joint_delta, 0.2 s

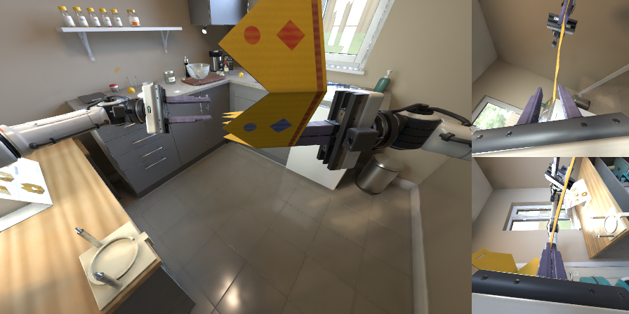R joints 101 60 -101 112 8 49 5, 381 -27 446, -16 99 1, -17 -2 -99, 0. L joints 90 49 -95 70 5 61 26, 592 121 399, 15 -99 0, -53 -8 -84, 39. Torso joints 386. Base. Camera 155 6 585, 77 5 -64, 7 -100 0

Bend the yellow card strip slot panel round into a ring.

R500499500498500504500499 L452428536434482477359500 B500500500
